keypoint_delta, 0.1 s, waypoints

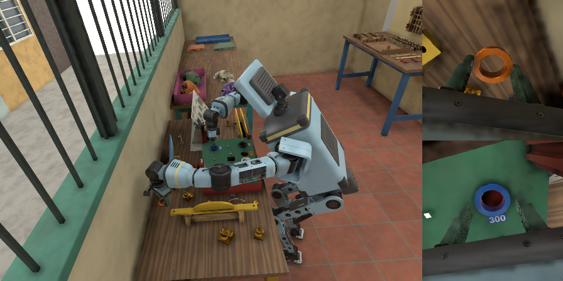R -63 954 1289, 0 100 0, -2 0 100, 66. L -324 981 875, -1 100 0, -72 0 69, 57. Base. Camera 1065, -5 58 81, 100 8 0

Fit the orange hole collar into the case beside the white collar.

R500480500500500500500500500 L501480499505499495491501509 B500500500
